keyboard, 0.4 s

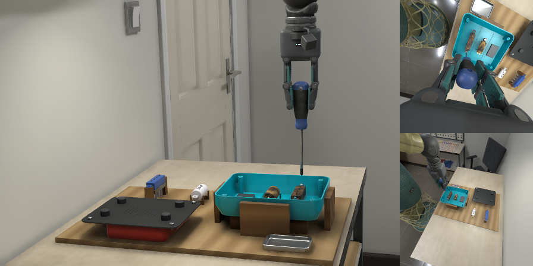R 204 219 1356, 0 100 0, -98 0 22, 31. Base. Camera 1339, -1 20 98, 100 4 0

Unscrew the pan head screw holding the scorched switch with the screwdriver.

> d1 f16 x31
